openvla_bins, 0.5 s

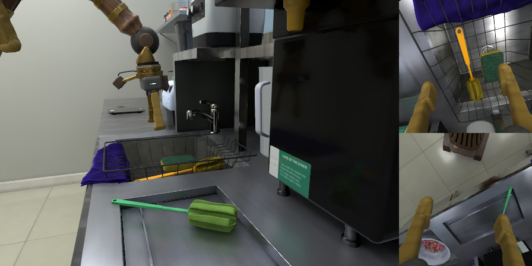R -266 -102 293, 1 97 23, 46 -21 86, 100. L -120 -32 749, 9 96 25, -31 -21 93, 100. Camera 1072, -2 -97 -23

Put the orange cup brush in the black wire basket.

done
